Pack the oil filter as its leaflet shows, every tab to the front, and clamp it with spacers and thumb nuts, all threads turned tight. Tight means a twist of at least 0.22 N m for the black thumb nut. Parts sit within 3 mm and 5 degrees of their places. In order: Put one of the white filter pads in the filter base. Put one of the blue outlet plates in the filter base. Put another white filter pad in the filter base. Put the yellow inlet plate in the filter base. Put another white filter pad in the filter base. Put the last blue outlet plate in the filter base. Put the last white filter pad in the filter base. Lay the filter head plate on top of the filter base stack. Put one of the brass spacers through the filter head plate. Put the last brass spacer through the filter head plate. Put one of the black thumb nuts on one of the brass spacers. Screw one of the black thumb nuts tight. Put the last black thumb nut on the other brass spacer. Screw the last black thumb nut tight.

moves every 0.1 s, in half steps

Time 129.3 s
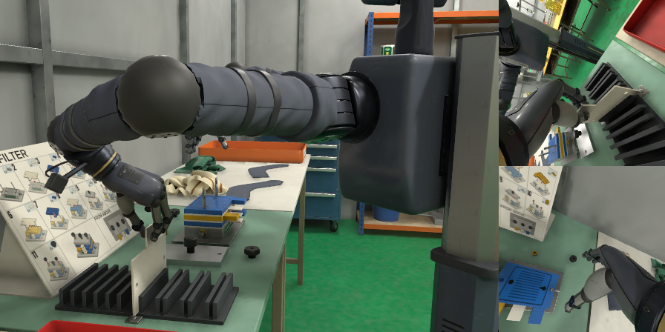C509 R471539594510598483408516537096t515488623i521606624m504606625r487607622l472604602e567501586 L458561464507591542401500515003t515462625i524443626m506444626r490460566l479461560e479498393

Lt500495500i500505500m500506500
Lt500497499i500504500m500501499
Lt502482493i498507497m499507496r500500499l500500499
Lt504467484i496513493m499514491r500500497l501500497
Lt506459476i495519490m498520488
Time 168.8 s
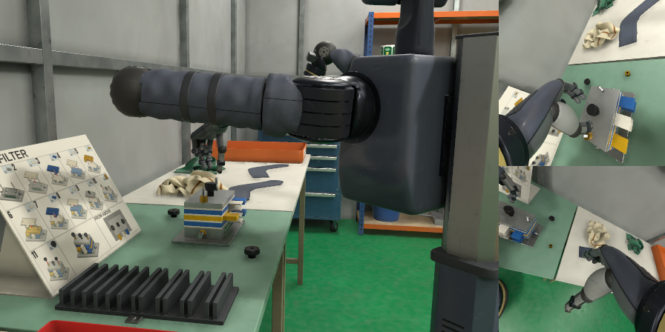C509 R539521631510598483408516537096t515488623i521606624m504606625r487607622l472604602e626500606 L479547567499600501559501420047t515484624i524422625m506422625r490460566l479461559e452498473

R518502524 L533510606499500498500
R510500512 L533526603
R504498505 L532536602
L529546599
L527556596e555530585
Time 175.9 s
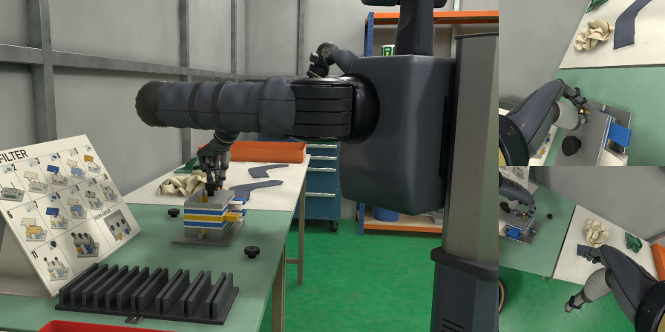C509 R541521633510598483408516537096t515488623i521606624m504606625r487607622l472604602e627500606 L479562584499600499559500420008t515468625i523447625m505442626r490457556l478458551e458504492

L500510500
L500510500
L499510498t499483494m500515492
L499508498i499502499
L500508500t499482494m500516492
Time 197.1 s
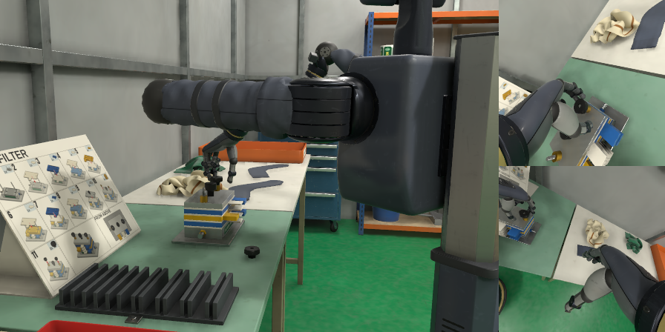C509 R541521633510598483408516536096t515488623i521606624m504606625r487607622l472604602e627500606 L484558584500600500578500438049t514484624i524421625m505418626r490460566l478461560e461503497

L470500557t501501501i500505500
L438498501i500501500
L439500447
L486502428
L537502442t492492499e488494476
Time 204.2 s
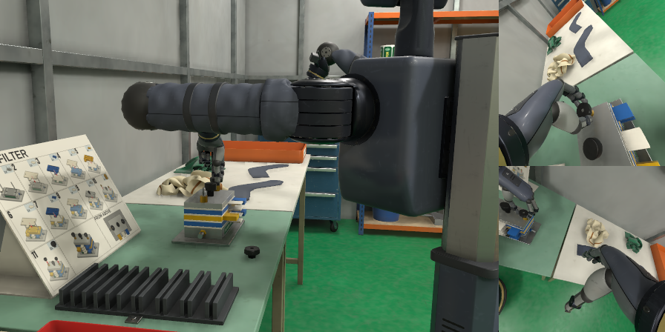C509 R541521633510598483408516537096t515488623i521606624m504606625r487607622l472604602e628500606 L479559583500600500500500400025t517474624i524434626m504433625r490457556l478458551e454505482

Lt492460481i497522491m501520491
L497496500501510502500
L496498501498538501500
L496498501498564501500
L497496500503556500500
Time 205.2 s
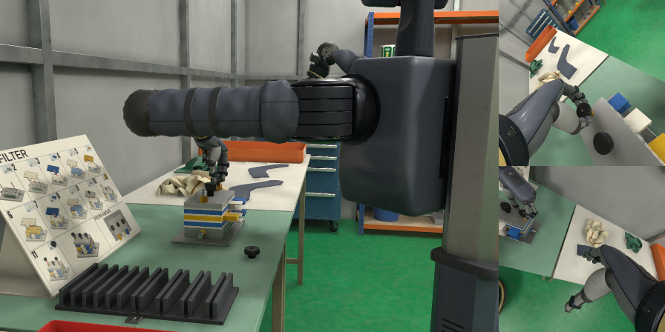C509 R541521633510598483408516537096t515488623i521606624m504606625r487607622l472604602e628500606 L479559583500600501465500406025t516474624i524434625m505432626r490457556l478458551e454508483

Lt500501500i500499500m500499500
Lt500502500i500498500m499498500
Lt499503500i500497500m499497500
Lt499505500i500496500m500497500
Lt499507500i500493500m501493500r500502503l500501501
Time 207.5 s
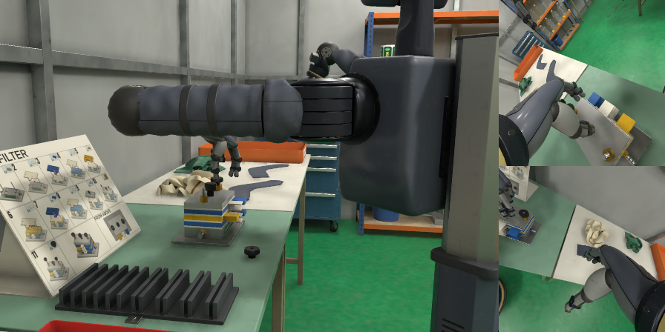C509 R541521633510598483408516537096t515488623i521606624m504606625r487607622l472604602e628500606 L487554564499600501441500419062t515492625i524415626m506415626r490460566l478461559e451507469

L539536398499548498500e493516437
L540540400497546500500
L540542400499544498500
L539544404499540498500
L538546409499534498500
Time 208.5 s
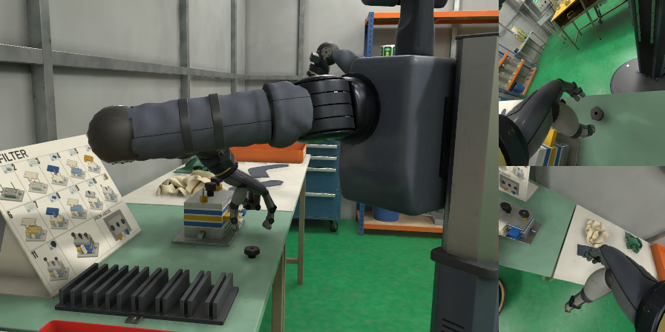C509 R541521633510598483408516537096t515488623i521606624m504606625r487607622l472604602e627501606 L504575522500600500407500463062t515492625i524415626m506415626r490460566l478461559e451515444

hold
hold
hold
L499518496t500495500i500504500m500505500
L499536493
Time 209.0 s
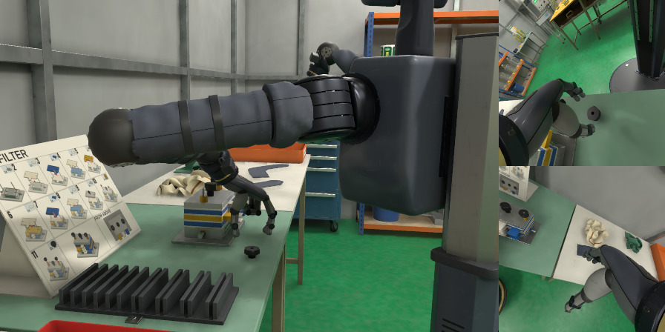C509 R541521633510598483408516537096t515488623i521606624m504606625r487607622l472604602e627501606 L504579521500600500407500463058t515490625i524416626m506417626r490460566l478461559e452516443

L499542493t500495500i500504500m500506500
L500540494t500496500i500505500m500506500
L500536497t499496500i500505500m500506500
L500528500t499496500i500505500m500506500
L500516500t500496500i500506500m500506500
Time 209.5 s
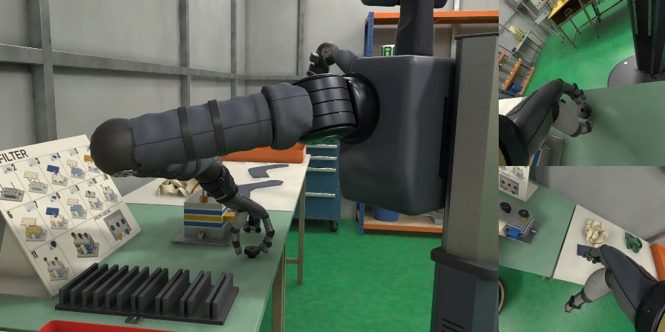C509 R541521633510598483408516537096t515488623i521606624m504606625r487607622l472604602e627501606 L504588520500600500407500463044t515484625i524424626m506426626r490460566l478461559e452520443

Lt500496500i500506500m500506500
Lt500496500i500507500m500506500
Lt500495500i500507500m500506500
Lt500495500i500507500m500506500
Lt500498500i500507500m500502499
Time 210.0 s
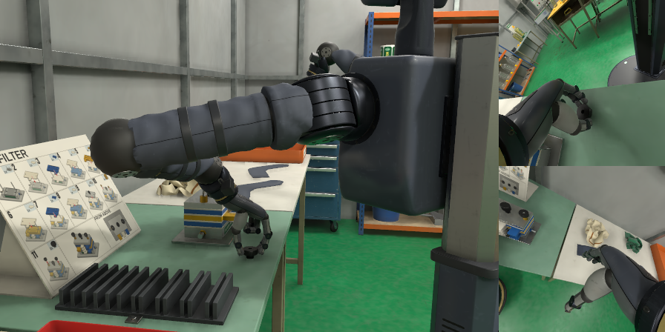C509 R541521633510598483408516537096t515488623i521606624m504606625r487607622l472604602e627501606 L504588520500600500407500463030t515479625i524434626m506433627r490460566l478461559e452520443

Lt500500499i500507500
Li500507500
Lt500493499i499503499m500504499
Lt501483498i498504498m500507498r500499498l501500498
Lt502480496i498505497m500508497r500500497
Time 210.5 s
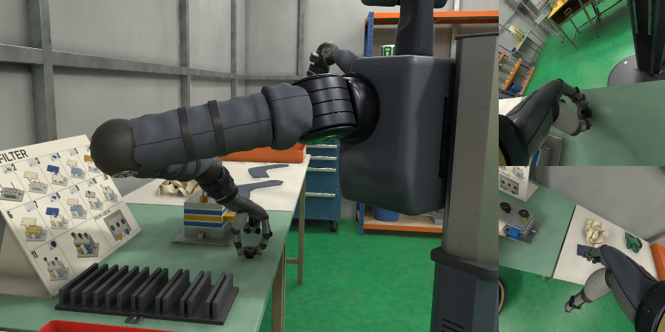C509 R541521633510598483408516537096t515488623i521606624m504606625r487607622l472604602e627501606 L504588520500600500407500463028t515478625i524437626m506434626r490460565l479461558e452520443

Lt501483496i499507497l501500497
L500496500t501483496i499509497m500509497r500500497
L500478500r500500497l500500498
L497456503500502500500t501482496m500510497r500500497l500500498
L480438517499504498500r500500497l500500498
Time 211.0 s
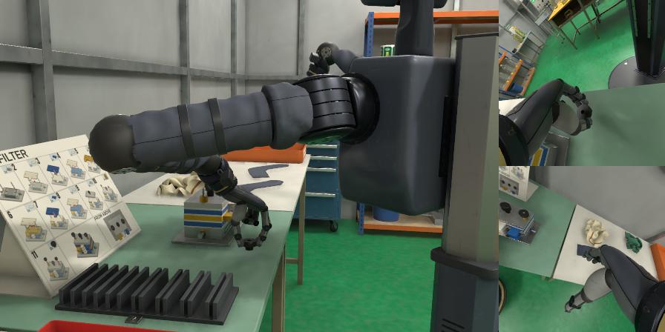C509 R541521633510598483408516537096t515488623i521606624m504606625r487607622l472604602e627501606 L503582520500600500407500464027t515478624i524437625m506434626r490460561l479461555e452518443

L461428534499508498500l500499498
L448428547500510500500t501480495m499511495r500499497l500499498e493474538
L444432551498512501500t501478494i498510497m499512495l500499498e492476543
L441434554498512501500l500499498e495478552
L441436554500512500500r499499499e497480558
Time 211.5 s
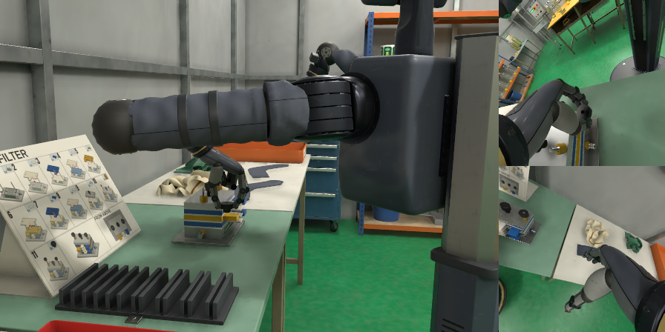C509 R541521633510598483408516537096t515488623i521606624m504606625r487607622l472604602e627500606 L488563534500600500403500474026t515478624i524438625m506435625r490459557l478459552e450512452

L440438556500514500500l500499499e499480564
L442442558500516500500e502478567
L450454556500516500500r500499499e506484571
L459470548498514501500e508490559
L473492533500510503500
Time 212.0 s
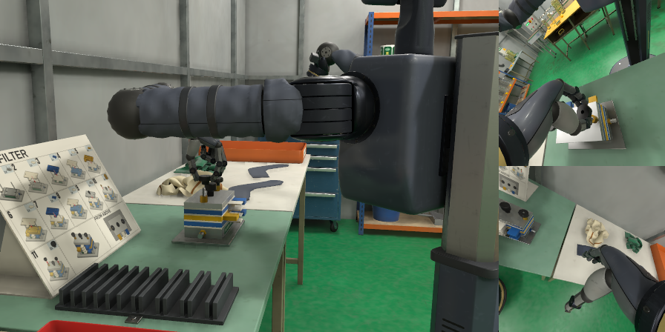C509 R541522633510598483408516537096t515488623i521606624m504606625r487607622l472604602e627500606 L475550548501600499401501488026t515478624i524438625m506435625r490458556l478458551e451508470

L487506519500506503500
L495508507
hold
hold
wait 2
L502502499
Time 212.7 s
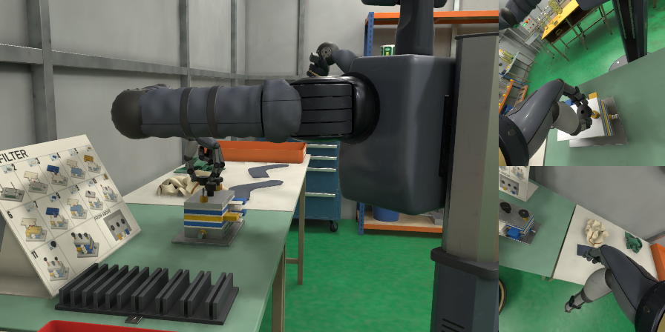C509 R541521633510598483408516537096t515488623i521606624m504606625r487607622l472604602e627500606 L474552550500600499401500489026t515478624i524438625m506435625r490458556l478458551e452508474

L502504496
L502506496
L502506496
L500508497
L500510500
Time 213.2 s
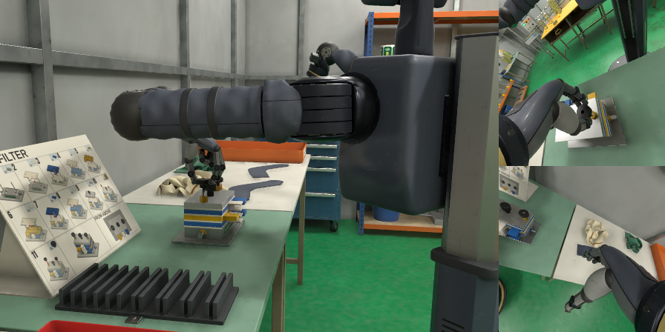C509 R541521633510598483408516537096t515488623i521606624m504606625r487607622l472604602e627500606 L474554549500600499401500489026t515478624i524438625m506435625r490458556l478458551e452509473

L500510500
L500510500
L500508500
L500508500
L500510500
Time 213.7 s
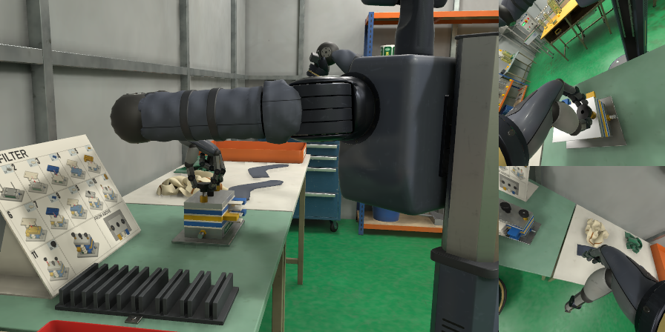C509 R541521633510598483408516537096t515488623i521606624m504606625r487607622l472604602e627500606 L474556549500600499401500489026t515478624i524438625m506435625r490458556l478458551e452510473

L500510500
L500506500t500479495m500512495r500499499
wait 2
Lt499484496i499507498m500509496
Lt500494499i500502499m500503499
Lt500501500i500499500m500499500
Lt500502500i500498500m500498500
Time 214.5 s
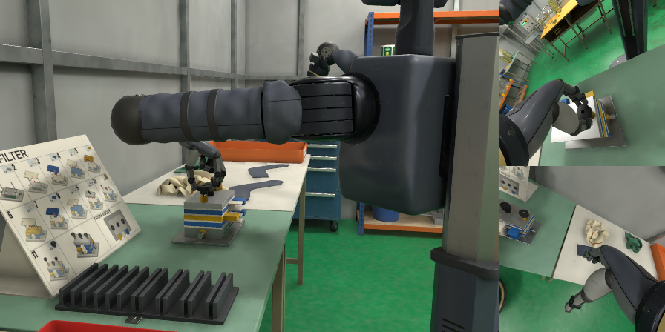C509 R541521633510598483408516537096t515488623i521606624m504606625r487607622l472604602e627500606 L474557549500600499401500489029t516479625i524436626m506433625r490457556l478458551e452511473

Lt500503500i500497500m500497500
Lt500504500i500496500m500496500
Lt500508500i499486500m500489500r500502504l500502504
Lt499504500i500488500m500491500r500501503l500501503
Lt499501500i500492500m500494500r500502507l501502506
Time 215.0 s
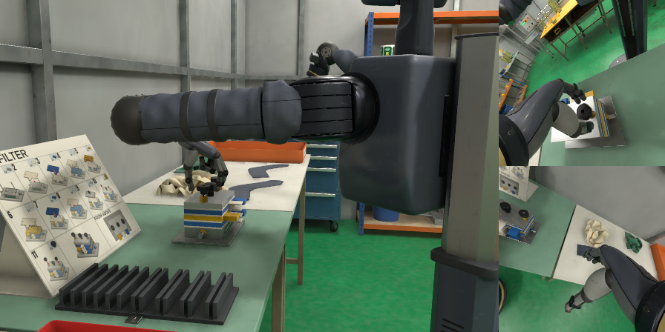C509 R541521633510598483408516537096t515488623i521606624m504606625r487607622l472604602e627500606 L474558549500600499401500489048t515486625i524423626m506423625r490458559l478460554e452511473

Lr500501504l501500503
Ll500500503
Lr500500502l500500502
Lr500500502
Lr500500502
Lr500500502l500500501
L502500496r500500502
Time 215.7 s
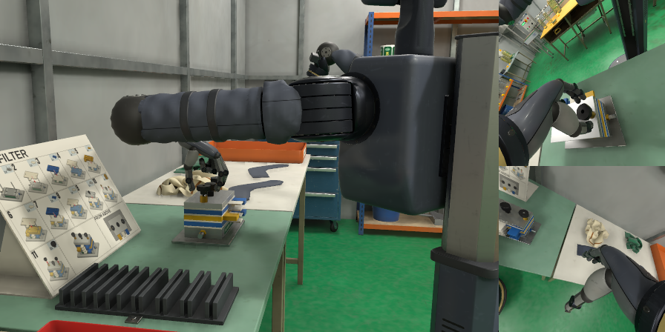C509 R541521633510598483408516537096t515488623i521606624m504606625r487607622l472604602e627500606 L474558549500600499401500489047t515485625i524422626m506422625r490460565l478460559e452511473

L520500480
L533500474l501501501
L521498519502500499500
L497500564t500498500e514496565
L458500555e512490553
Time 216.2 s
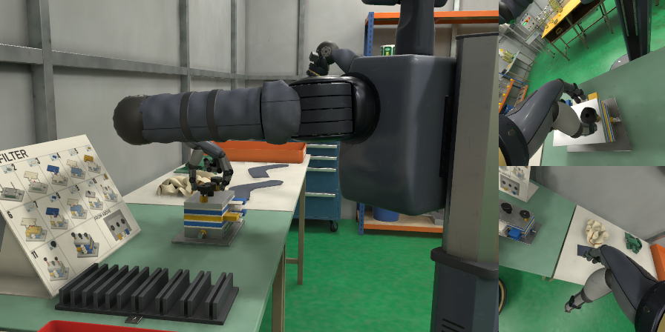C509 R541521632510598484408516536096t515488623i521606624m504606625r487607622l472604602e627500606 L476557553500600500401500489052t518489625i524422626m506422625r490460566l479461560e452511475

L434500515t493491499
L452500457t498497500
L495500420
L539500438t501501500i501509499
L565500486m501507499
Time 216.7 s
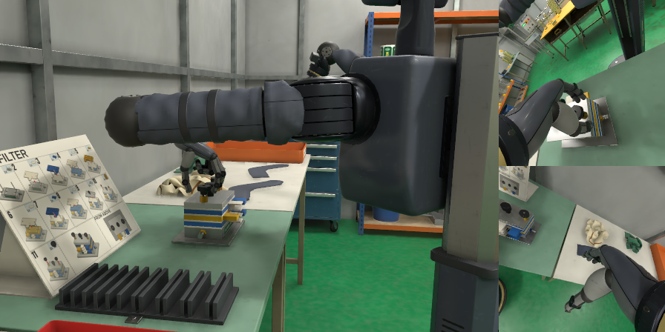C509 R541521632510598484408516537096t515488623i521606624m504606625r487607622l472604602e627501606 L474557543500600500401500489047t515484625i524423625m506421626r490460566l479461560e451511467

R497502503 L548502546i500501500e508498546
R502504509 L507502581e516496574
L460500558e513494558
L434500509t492492500
L451498452t498497500
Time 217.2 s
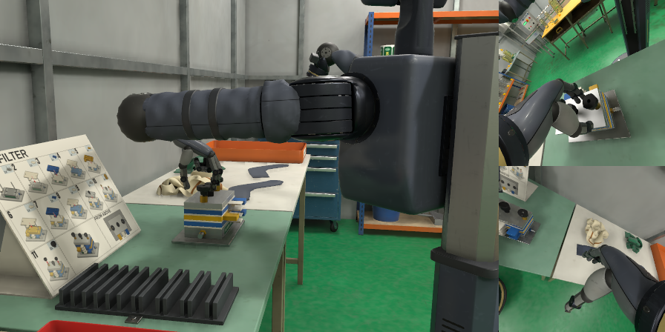C509 R541522634510598483408516537096t515488623i521606624m504606625r487607622l472604602e627500606 L469558553501600500401501489049t514484624i523418626m506423625r490460566l479461560e453510478

R499498493 L495500420
L539500441t501500500
L564500485m501507499
R498500501 L546502545
L507502579e515496576
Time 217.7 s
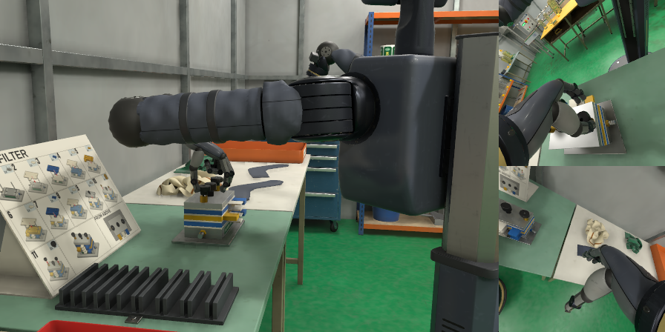C509 R541521633510598484408516537096t515488623i521606624m504606625r487607622l472604602e627500606 L478558549500600499401500489052t523490625i524423626m506423625r490460566l479461560e452511471

L460500558m500499500
L434498512t492492499
L451498452t498497500
L495498420
L537500439t501501500m500501500e489498444
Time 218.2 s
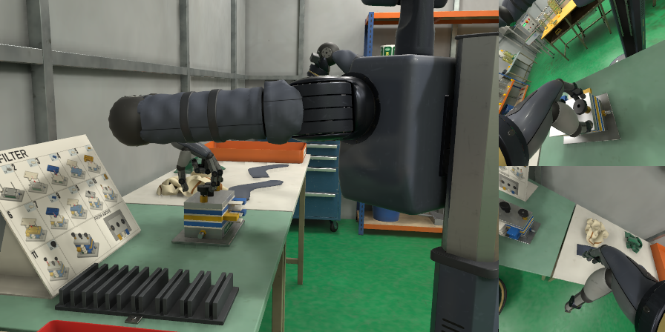C509 R542521633510598483408516537096t515488623i521606624m504606625r487607622l472604602e627500606 L471557545500600500401500489049t514484625i524421626m506417626r490460566l479461560e451511470

L564502485i500505500m501508499e498496491
L549502545i500501500m500503500e508500546
L507502579e515500576
L459500556t496497500i500499500
L434498509t492492500
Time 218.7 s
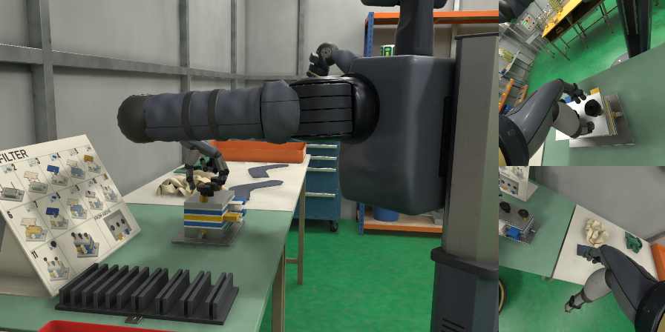C509 R541522634510598483408516537096t515488623i521606624m504606625r487607622l472604602e627501606 L472558555500600499401500489048t516486624i524423626m506423625r490460566l479461560e453510478

L451498452t498497500
L495500420
L539500441i501509500
L564502485e498496491
L548502543e508496546
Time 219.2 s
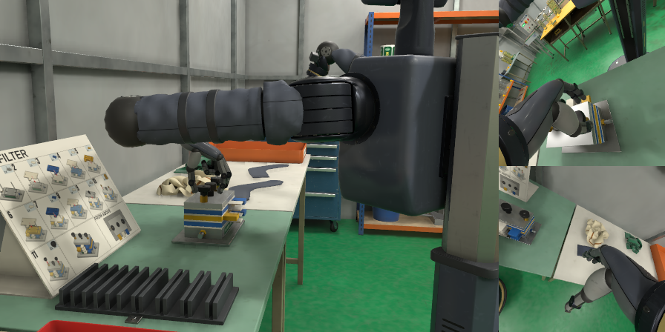C509 R541521632510598484408516537096t515488623i521606624m504606625r487607622l472604602e627500606 L478558545500600500401500489046t515484624i524423626m506422626r490460566l479461560e451511468

L507500579i500500499e515496576
L460500558i500499500
L434500512t493492500
L451498452t498497500
L493498419t500499500
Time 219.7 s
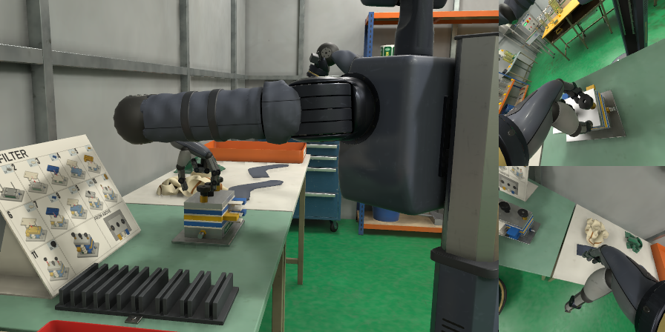C509 R542522634510598483408516537096t515488623i521606624m504606625r487607622l472604602e627501606 L469558549501600500401501489052t514483625i524415626m505417626r490460566l479461560e452511475

L539500438t501501500i501509500
L566502485t501501500e498500489
L548502546e508496546
L505502580i500500499e516498574
L459500556e513500555
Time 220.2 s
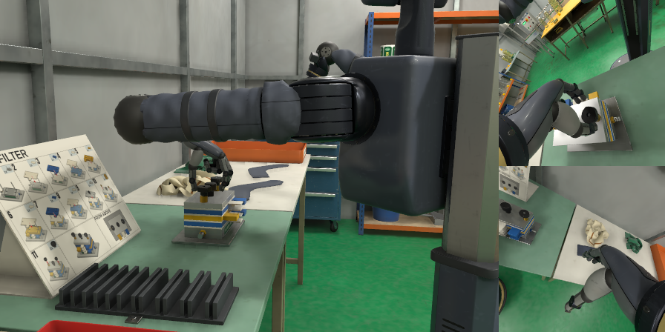C509 R541521633510598483408516536096t515488623i521606624m504606625r487607622l472604602e627501606 L476558554500600500401500489051t518489625i524423625m506423626r490460566l479461560e452511475

L434500509t492492500e503498516
L451500452
L495498420t500499500
L539500441
L564502485i500505501
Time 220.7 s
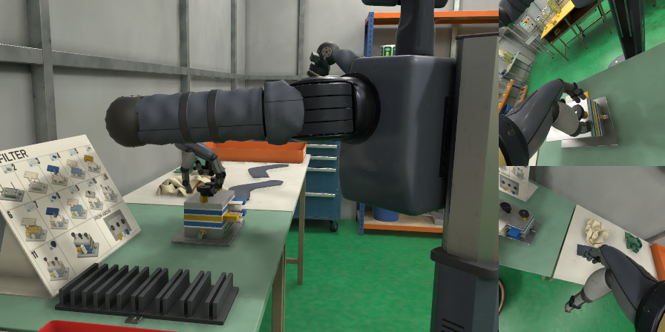C509 R541521633510598484408516537096t515488623i521606624m504606625r487607622l472604602e627501606 L475558544500600500401500489047t515484625i524422625m506422626r490460566l479461560e451511467

L548500543i500501500
L507500579e515494576
L460500558
L434500512t492492499
L451500452
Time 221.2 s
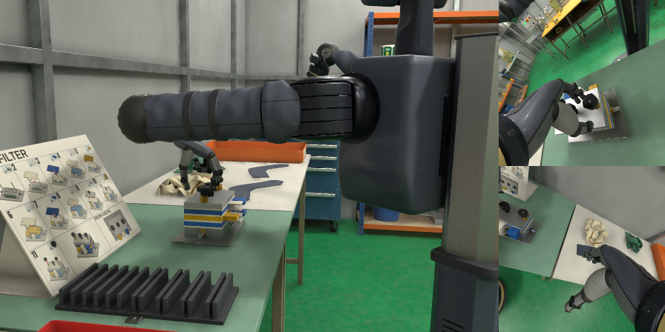C509 R542522634510598483408516537096t515488623i521606624m504606625r487607622l472604602e627501606 L469558553501600500401501489048t515484624i524418625m506423626r490460566l479461560e453511478

L493498419t500499500
L537500439t501501500
L565502478i500504500e497496484
L552502503
L521500506
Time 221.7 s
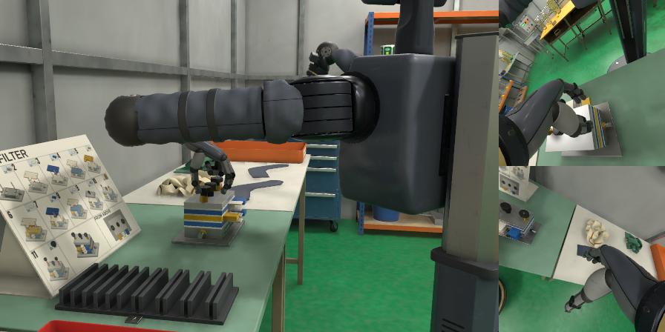C509 R541521633510598483408516537096t515488623i521606624m504606625r487607622l472604602e627500606 L479558544500600500401500489046t515484624i524423625m506423626r490460566l479461560e451511467

Li500499500
hold
hold
hold
L497500542
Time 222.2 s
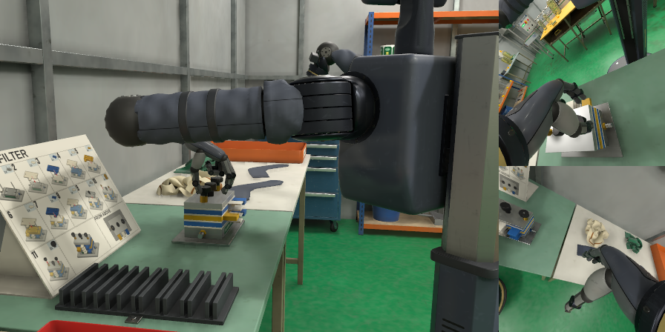C509 R541521633510598483408516537096t515488623i521606624m504606625r487607622l472604602e627500606 L479558545500600500401500489047t516484624i524422625m506423626r490460566l479461560e451511467

L487500577
L456500559
L434500515t491492500
L452500457e489492459
L495500420t499499500
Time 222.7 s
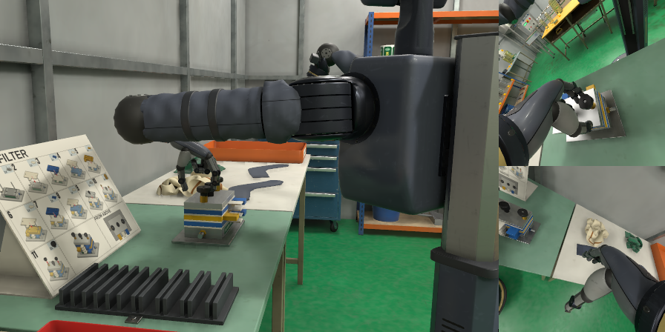C509 R542522634510598483408516537096t515488623i521606624m504606625r487607622l472604602e627501606 L469558550501600500401501489052t514484624i524415625m505418626r490460566l479461560e452511475

L539500438t501500500i500509500
L565500484
L548500543i500501500
L508502580
L459500559
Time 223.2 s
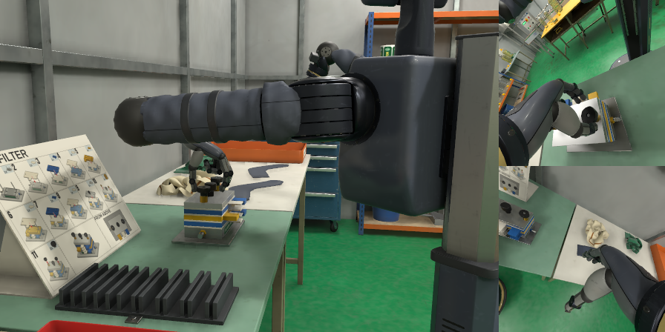C509 R541521633510598483408516536096t515488623i521606624m504606625r487607622l472604602e627501606 L476558553500600500401500489051t519489625i524423625m506423626r490460566l479461560e453512475

L434500512t491492499e503490516
L451500452t497497500
L495498420t500499500
L539500438i501509500
L564500485i500505500
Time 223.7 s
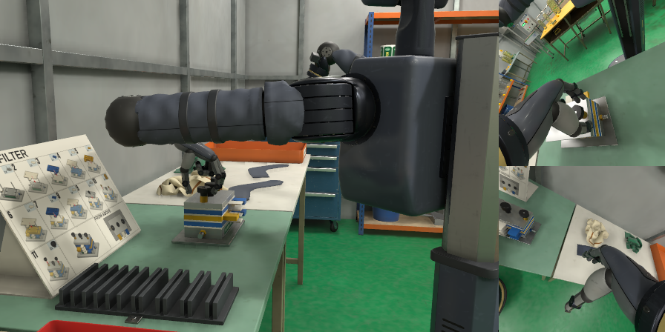C509 R541521633510598484408516537096t515488623i521606624m504606625r487607622l472604602e627501606 L475558543500600500401500489046t515484624i524422625m506422626r490460566l479461560e451511467

L546500545i500501500
L507502579
L460500558t495498500i500499500e513496555
L434502512t492492500e503490516
L451500452t498497500
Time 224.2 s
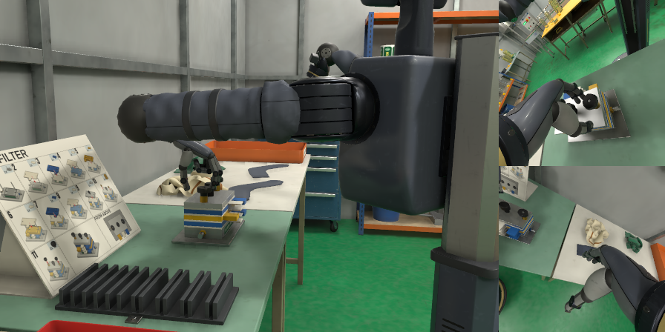C509 R542522634510598483408516537096t515488623i521606624m504606625r487607622l472604602e627501606 L469559553501600500401501489048t514484625i523418625m506423626r490460566l479461560e453510478

L495498420t500499500
L539500438t501501500i501509500
L565502484i500505500
L548500543i500501500
L507500579
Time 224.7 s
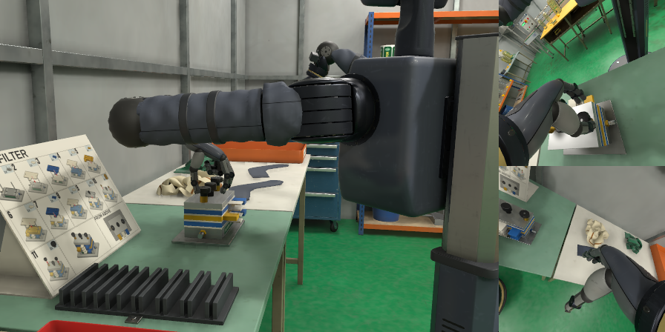C509 R541521633510598484408516536096t515488623i521606624m504606625r487607622l472604602e627501606 L478558549500600499401500489052t522490625i524423625m506423626r490460566l479461560e452511471

L460500558e513496555
L434500512t492492499e503490516
L451500452
L493500419t499499500
L537500439i501508500
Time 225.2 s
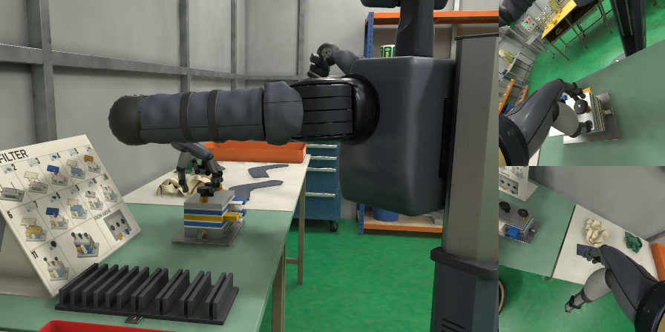C509 R542522634510598483408516537096t515488623i521606624m504606625r487607622l472604602e627501606 L471558545500600500401500489049t514484624i524421625m505418626r490460566l479461560e451511470

L564502482i500505500
R497500500 L546500542t501500500i500501500
R502504506 L507502579e516496574
L460500558
L435500514t491493500
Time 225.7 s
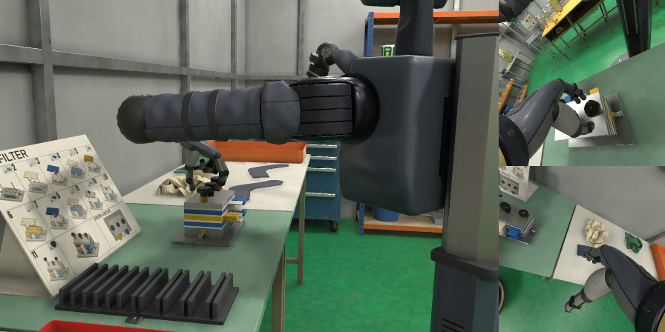C509 R541522634510598483408516537096t515488623i521606624m504606625r487607622l472604602e627501606 L472559554500600499401500489047t516485624i524423625m506423626r490460566l479461560e453511478

L452500454t497497500
L495498420t499499500
L539500438
L564502479i500506500e498498491
R496500498 L545500540i500501500e507494542
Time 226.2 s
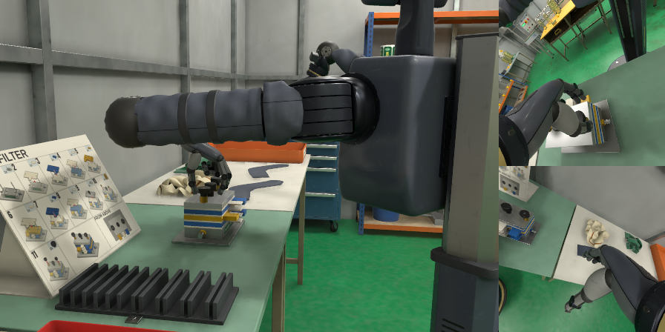C509 R541521632510598484408516537096t515488623i521606624m504606625r487607622l472604602e627501606 L478559545500600500401500489046t515484624i524423626m506422626r490460566l479461560e451511468

R502504506 L507500579
L461500559i500499500
L434498515t491493500
L452500454t497497500
R498496494 L495500420t500499500
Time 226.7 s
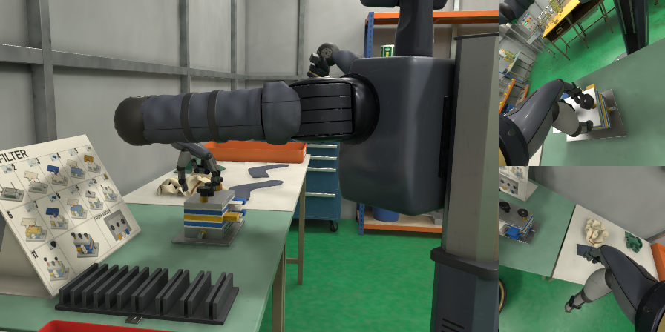C509 R542522634510598483408516537096t515488623i521606624m504606625r487607622l472604602e627501606 L469559550501600500401501489051t515484625i523415626m505420626r490460566l479461560e452511475

L539502435i501508500e489496444
L564502479i501506500e498496489
R499500498 L548500541t500501500i500501500e508498546
L507502579
L459500559
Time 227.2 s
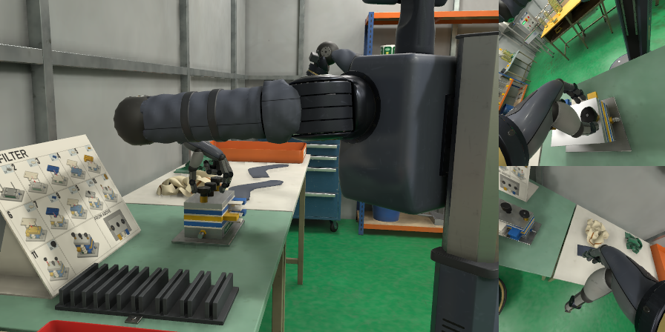C509 R541521633510598484408516536096t515488623i521606624m504606625r487607622l472604602e627500606 L476559553500600500401500489052t520489625i523423626m506423626r490460566l479461560e453511475

L434498515t491492500
L452498454t497496500
R500496494 L490498421t499499500
R500496494 L516502454i502508500e492498462
L526502506i501508500e502494514
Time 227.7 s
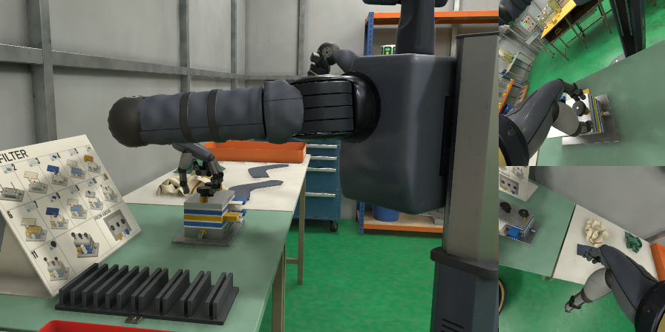C509 R542521633510598483408516537096t515488623i521606624m504606625r487607622l472604602e628500606 L472559546500600500401500489048t514484625i523422626m506420626r490460566l479461560e451511469

R494500500 L521500524i501502500m501506499
Li501500500
R504500502 L503500503i500499500m500500499
Lm500499500
hold
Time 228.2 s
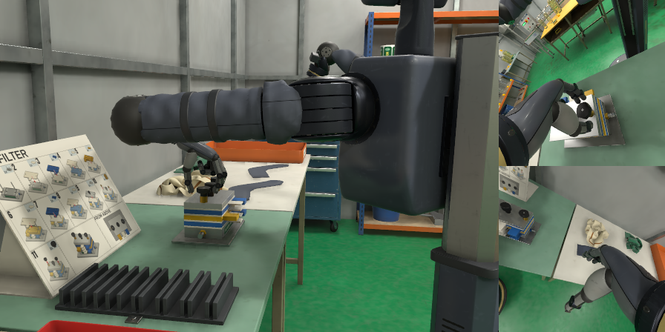C509 R541521633510598483408516537096t515488623i521606624m504606625r487607622l472604602e627501606 L473559549500600500401500489046t514484625i524423626m506423625r490460566l479461560e452511472

hold
R500502503 Lt501491500i500510500m500508500
Lt501487500i500513500m500512500
Lt500487500i500514500m500512500
Lt500491500i500503500m500509500
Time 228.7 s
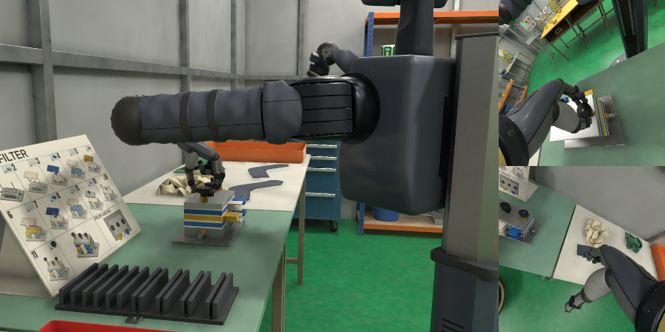C509 R542521633510598483408516537096t515488623i521606624m504606625r487607622l472604602e627501606 L473559549500600500401500489029t515476625i524433627m506431626r490460566l479461560e452511473

Lt501485496i498508497m500506497r500500499l500499499
Lt503470488i497515494m499513493r500500497l500500497
Lt504464485i497518493m499516492l501500497
Lr500500497l501500497
Lt505462484i497522493m500520492r500500497l501499497
